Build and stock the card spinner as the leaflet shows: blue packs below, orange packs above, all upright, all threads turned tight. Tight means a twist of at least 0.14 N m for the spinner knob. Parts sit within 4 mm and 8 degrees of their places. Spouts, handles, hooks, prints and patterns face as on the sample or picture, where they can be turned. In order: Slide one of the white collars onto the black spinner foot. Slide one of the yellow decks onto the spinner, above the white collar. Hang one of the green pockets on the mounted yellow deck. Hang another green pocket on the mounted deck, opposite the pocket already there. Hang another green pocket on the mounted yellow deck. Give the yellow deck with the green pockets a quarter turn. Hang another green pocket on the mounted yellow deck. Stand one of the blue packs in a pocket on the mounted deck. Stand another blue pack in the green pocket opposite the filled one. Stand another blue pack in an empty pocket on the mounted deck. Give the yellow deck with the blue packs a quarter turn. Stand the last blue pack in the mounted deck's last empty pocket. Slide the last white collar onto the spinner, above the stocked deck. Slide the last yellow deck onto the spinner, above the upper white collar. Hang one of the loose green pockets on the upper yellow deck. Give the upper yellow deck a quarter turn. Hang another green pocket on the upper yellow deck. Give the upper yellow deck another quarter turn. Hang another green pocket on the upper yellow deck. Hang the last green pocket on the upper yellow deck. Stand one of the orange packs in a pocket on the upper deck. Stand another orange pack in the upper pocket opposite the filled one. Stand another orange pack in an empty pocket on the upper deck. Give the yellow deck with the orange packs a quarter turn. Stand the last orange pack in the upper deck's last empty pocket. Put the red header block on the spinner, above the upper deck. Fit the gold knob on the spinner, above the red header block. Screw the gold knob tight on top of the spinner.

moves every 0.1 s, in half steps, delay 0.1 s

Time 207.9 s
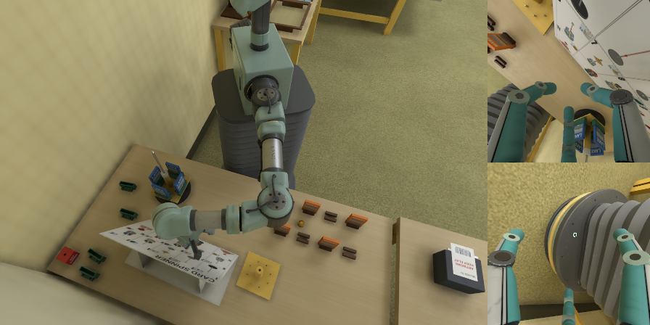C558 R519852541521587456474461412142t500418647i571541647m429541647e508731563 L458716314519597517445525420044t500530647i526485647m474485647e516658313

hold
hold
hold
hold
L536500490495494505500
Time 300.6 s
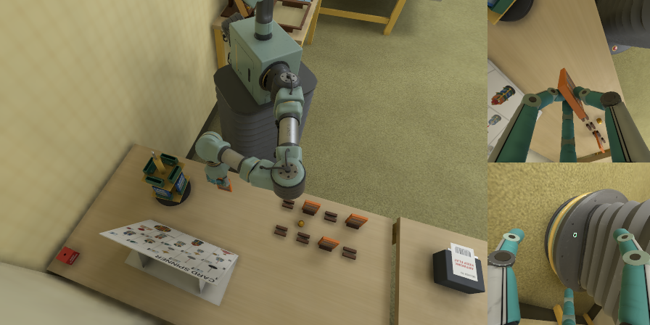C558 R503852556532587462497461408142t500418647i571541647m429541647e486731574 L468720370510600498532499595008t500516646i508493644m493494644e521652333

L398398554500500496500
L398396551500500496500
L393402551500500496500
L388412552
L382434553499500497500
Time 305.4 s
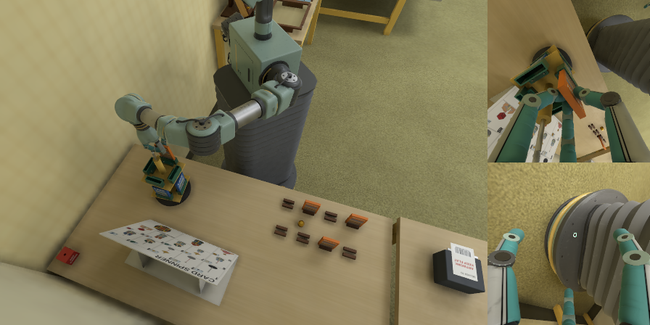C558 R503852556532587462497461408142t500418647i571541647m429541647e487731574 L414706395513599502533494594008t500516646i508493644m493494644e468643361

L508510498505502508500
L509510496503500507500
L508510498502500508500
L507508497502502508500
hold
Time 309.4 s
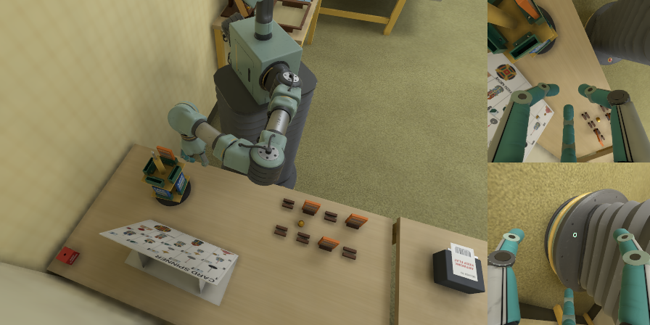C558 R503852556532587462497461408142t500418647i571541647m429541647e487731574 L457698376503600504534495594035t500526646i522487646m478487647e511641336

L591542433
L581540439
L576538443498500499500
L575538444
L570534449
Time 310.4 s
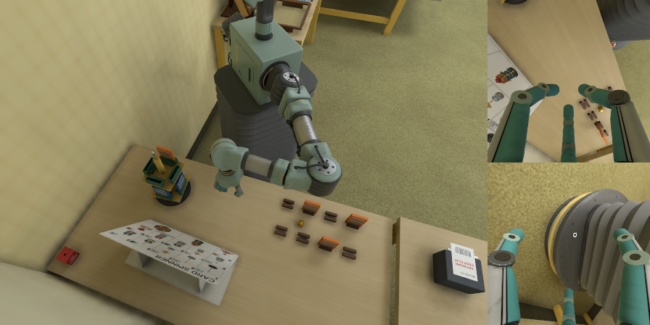C558 R503852556532587462497461408142t500418647i571541647m429541647e486731574 L484713354504600503534496594035t500526646i522487646m478487647e549652333

hold
hold
L501496503
L500496504
hold
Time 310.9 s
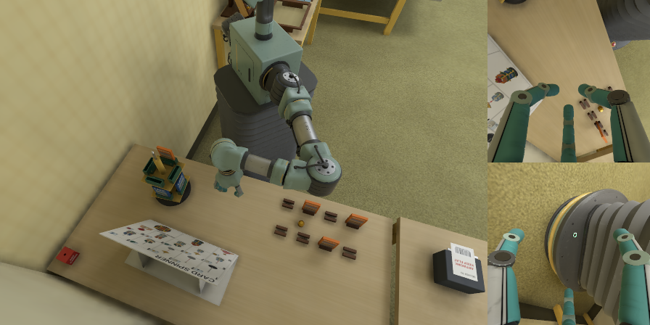C558 R503852556532587462497461408142t500418647i571541647m429541647e486731574 L484713355504600503534496594035t500526646i522487646m478487647e549652333

hold
hold
B499500500
B490498500
B476496501
B461494501
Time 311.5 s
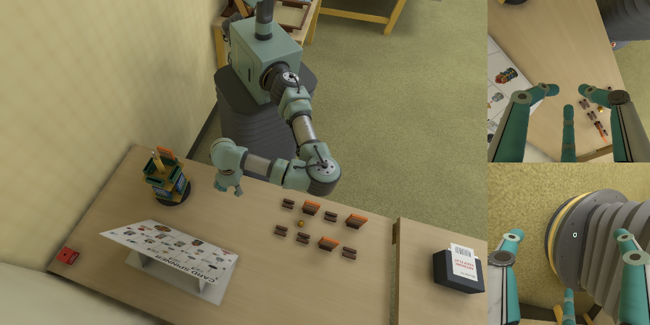C558 R504852556532587463497461408142t500418647i571541647m429541647e487731575 L484713355504600503534495594035t500526646i522487646m478487647e550652334

B454493501
B456493501
B468494501
B485497501
hold
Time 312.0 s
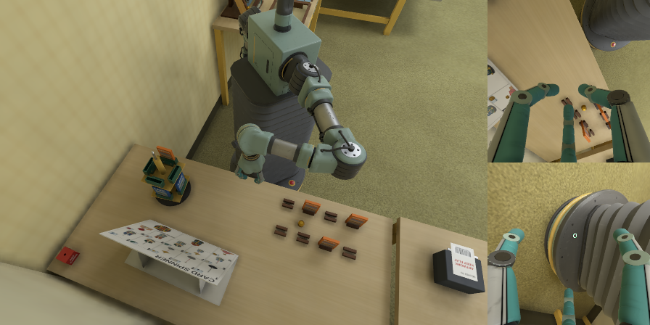C558 R521852569531587462498461408142t500418647i571541647m429541647e504731586 L505712368503600503533497594035t500526646i522487646m478487647e568652346

hold
hold
hold
hold
hold
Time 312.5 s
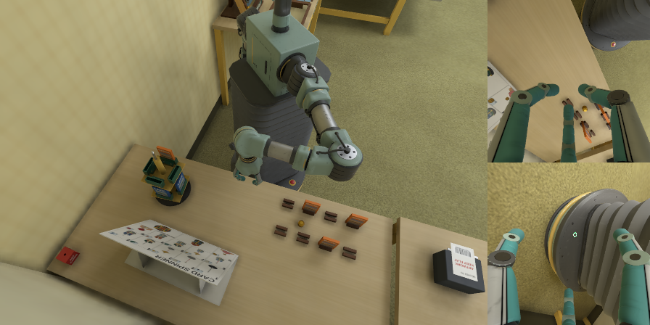C558 R520852568532587463498461408142t500418647i571541647m429541647e504731587 L502713367504600503533496594035t500526646i522487646m478487647e568652346

hold
hold
hold
hold
hold
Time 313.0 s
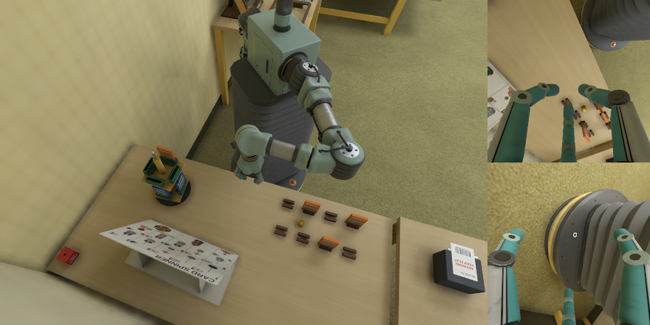C558 R521852569532587463498461408142t500418647i571541647m429541647e504731587 L503713367504600503533496594035t500526646i522487646m478487647e568652346

L539508489499500502500
L574522474498500503500
L602532466
L607532466
L612534465499500502500
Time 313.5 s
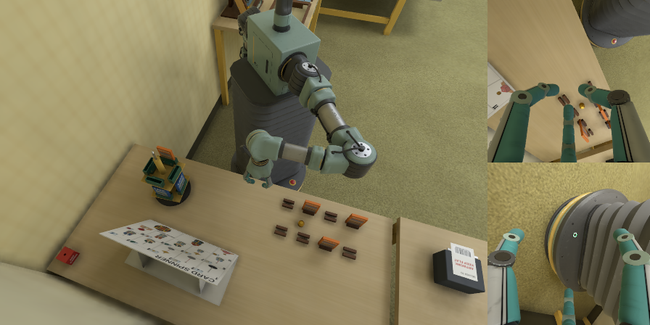C558 R521852569532587463498461408142t500418647i571541647m429541647e504731587 L513716364503600503533497594035t500526646i522487646m478487647e581655349

L618536463497500501500
L625538463e627528576
L627538467497498501500
L621538473
L615536480497500501500e588512583
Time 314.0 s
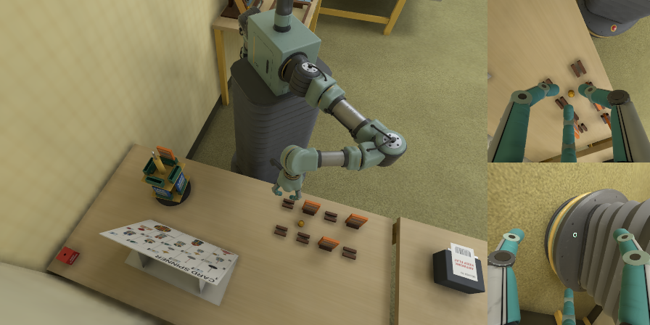C558 R521852569532587463498461408142t500418647i571541647m429541647e504731587 L543726354501600501533498594035t500526646i522487646m478487647e613662368

L601534491497500501500
L587532499
L570526504e545484553
L555522505499500502500e532478540
L533520503
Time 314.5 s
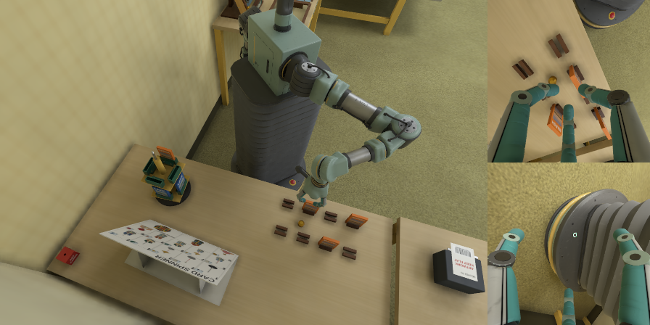C558 R521852569532587462498461408142t500418647i571541647m429541647e504731587 L564734353500600500533500594035t500526646i522487646m478487647e626661383

L515522502
L502514501
hold
hold
hold
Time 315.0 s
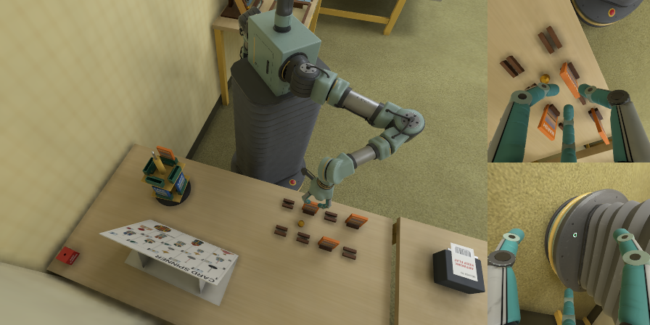C558 R521852569532587463498461408142t500418647i571541647m429541647e504731588 L567738353499600500533500594035t500526646i522487646m478487647e627661384

hold
hold
hold
L497498501
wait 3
L498514499498498499500
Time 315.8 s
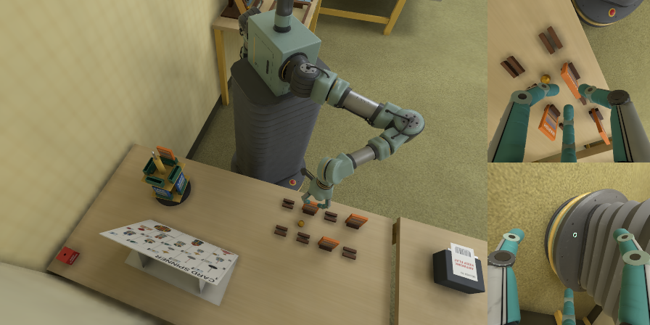C558 R521852569532587463498461408142t500418647i571541647m429541647e504731588 L567738353499600500533500594035t500526646i522487646m478487647e627661384

L499532497
L499548497e485500482
L501552498e485496482
L500544500
L499534502
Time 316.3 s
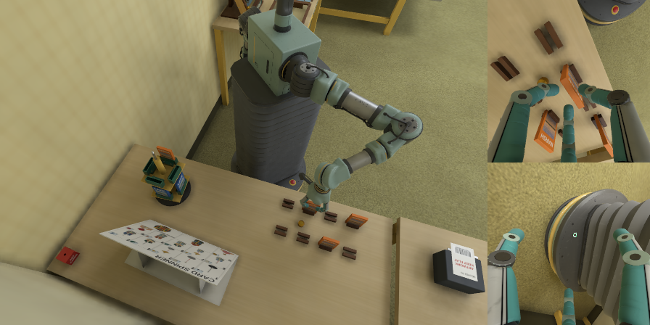C558 R521852569532587463498461408142t500418647i571541647m429541647e504731587 L567746352500600500532500595035t500526646i522487646m478487647e625661381

L499518502
hold
hold
hold
Lt500492500i494504500m507505500
Lt500488500i490506500m511507500
